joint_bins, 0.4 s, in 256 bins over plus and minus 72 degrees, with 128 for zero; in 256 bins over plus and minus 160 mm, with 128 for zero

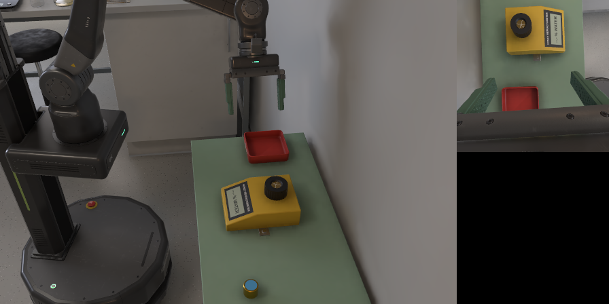R joints 2 32 77 -28 66 84, 605 -168 1038, 11 -43 -90, -97 -26 1, 110. Torso joints 405. Camera 643 -1080 1648, -9 77 -63, 99 11 0

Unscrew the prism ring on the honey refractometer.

129 129 126 129 128 129 174 128
